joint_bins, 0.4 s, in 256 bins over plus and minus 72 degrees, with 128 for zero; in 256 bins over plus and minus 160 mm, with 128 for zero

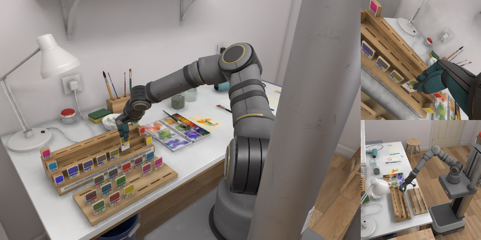R joints 50 60 61 99 -97 34 60, 587 -17 112, -1 0 -100, 100 -1 -1, 0, tips 12 31 105, 18 42 105, 4 44 106. Torso joints 563. Base. Camera -129 366 634, 64 -59 -49, -67 -75 2

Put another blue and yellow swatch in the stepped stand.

126 130 126 125 127 127 128 0 128 128 128 128 128 128 128 128 128 128 128 128 128
